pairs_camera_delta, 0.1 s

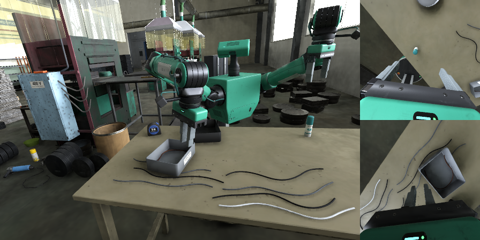R 21 66 577, -5 91 42, -60 -37 71, 21. L 546 -172 717, 8 94 34, -85 24 -47, 110. Camera 398, -8 -94 -34

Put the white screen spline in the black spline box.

R: position x=+37 y=+13 z=-39 rotation rx=-1.8 ry=+9.2 rz=+1.5 | L: position x=+0 y=+0 z=+0 rotation rx=-0.1 ry=+0.0 rz=+0.1
